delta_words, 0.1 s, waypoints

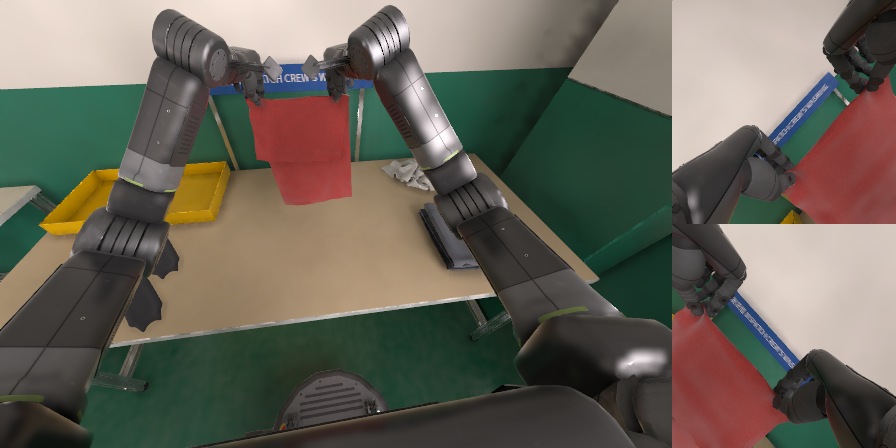R -3 195 598, -7 87 49, -37 -48 80, 0, tips 16 38 125, 22 51 126, 5 52 126, -13 47 121, -27 49 109. L -184 196 574, -7 87 49, -13 48 -87, 0, tips 16 -37 124, 21 -51 126, 5 -50 125, -13 -47 122, -28 -49 109. Base. Head -8 48. Camera 653, 0 75 66, 100 0 0

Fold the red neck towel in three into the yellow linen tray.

R right 0 tipaway 0t503535483i496479490m500488493r500500501l500500500 L right 0 tipaway 0t503467484i498519491m500509495r500499500l500500500 B501500500 E505498
